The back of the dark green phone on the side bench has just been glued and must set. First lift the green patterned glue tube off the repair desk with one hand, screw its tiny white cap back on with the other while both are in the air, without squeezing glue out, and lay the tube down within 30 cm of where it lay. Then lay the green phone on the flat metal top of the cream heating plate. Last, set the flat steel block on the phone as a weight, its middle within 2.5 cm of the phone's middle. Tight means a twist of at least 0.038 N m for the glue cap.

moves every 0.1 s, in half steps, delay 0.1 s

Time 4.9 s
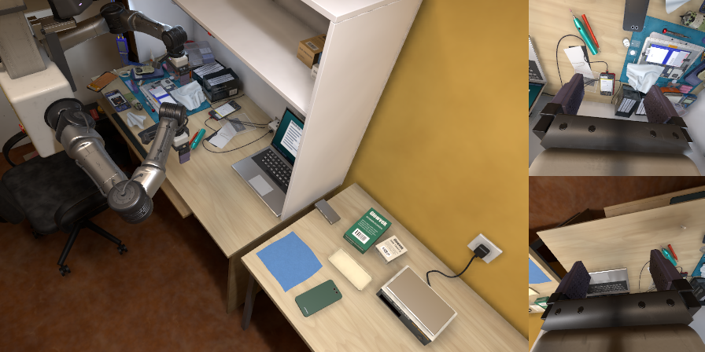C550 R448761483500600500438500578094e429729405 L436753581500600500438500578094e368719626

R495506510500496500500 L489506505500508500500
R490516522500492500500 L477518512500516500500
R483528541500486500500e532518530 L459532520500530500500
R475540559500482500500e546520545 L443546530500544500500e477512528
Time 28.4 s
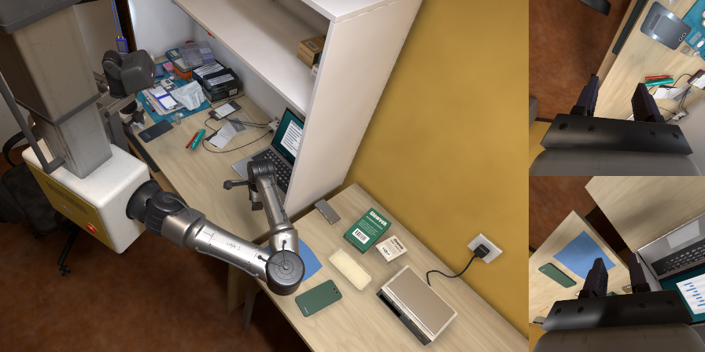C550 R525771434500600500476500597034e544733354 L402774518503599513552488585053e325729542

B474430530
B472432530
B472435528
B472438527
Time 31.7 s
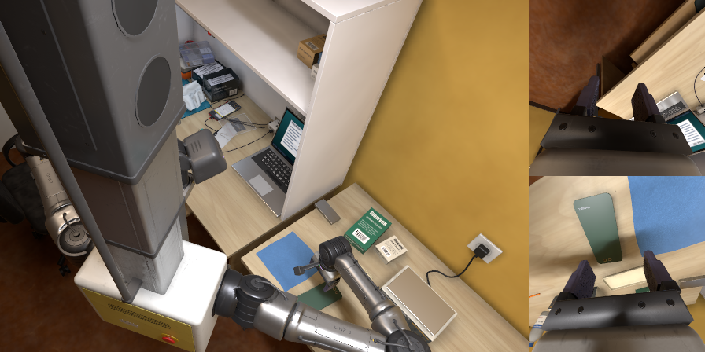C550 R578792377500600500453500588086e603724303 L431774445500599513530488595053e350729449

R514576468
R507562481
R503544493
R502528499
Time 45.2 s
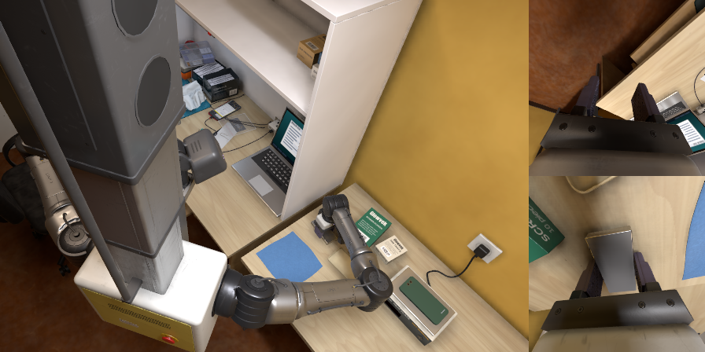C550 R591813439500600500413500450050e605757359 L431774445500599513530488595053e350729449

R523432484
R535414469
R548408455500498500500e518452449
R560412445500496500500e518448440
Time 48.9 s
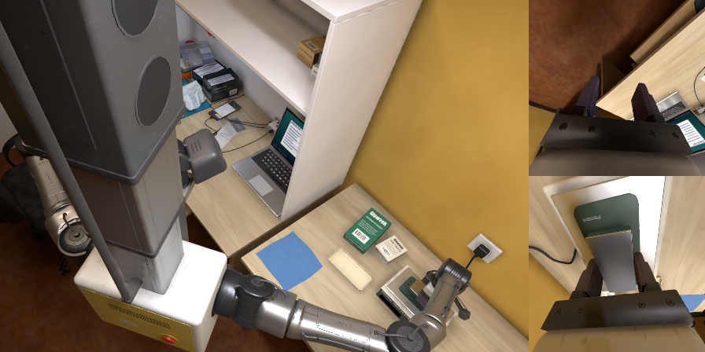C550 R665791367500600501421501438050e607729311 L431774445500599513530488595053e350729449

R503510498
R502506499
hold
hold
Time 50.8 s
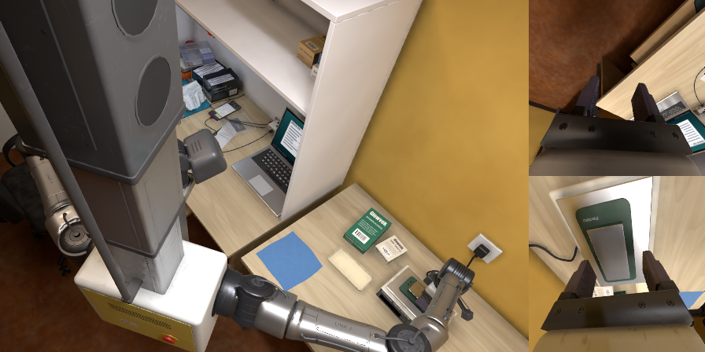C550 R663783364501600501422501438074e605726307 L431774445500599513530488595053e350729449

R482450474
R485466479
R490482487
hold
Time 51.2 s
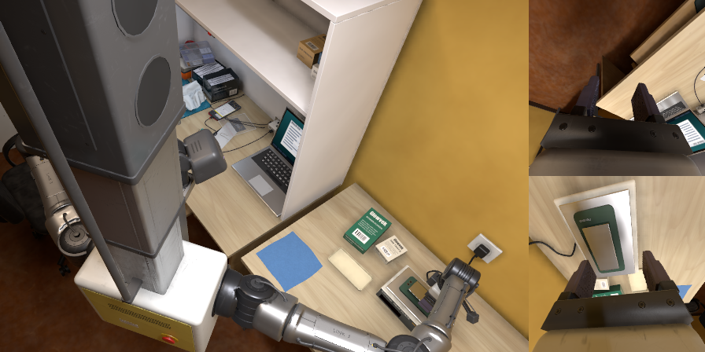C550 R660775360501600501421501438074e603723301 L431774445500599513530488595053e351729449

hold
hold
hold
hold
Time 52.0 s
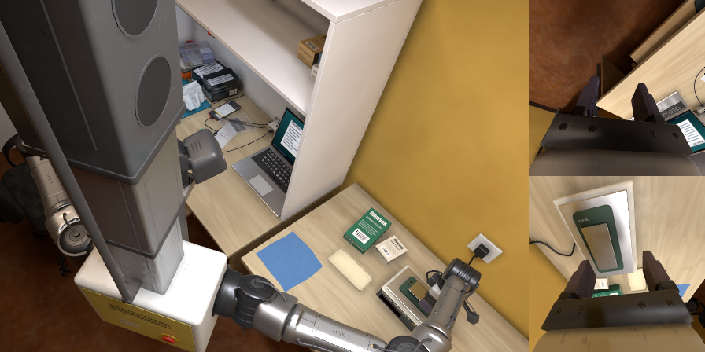C550 R660775360501600501421501438074e603723301 L431774445500599513530488595053e350729449

done
